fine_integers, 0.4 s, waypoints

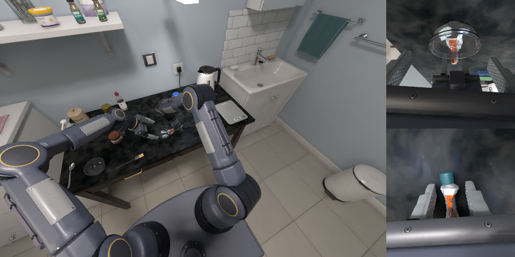R 577 -186 17, -2 -35 -94, -100 5 0, 42. L 568 -22 94, 1 -63 -77, 99 -8 7, 110. Camera 42 -32 705, 56 -26 -79, -43 -90 0
57729,-18582,1667,19710,-20716,3538,4179,56753,-2202,9365,19020,17185,-6069,10961

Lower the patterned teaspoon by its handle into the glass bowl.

57721,-18573,1669,19709,-20712,3533,4179,57642,-7573,3954,17702,18117,-6679,10961
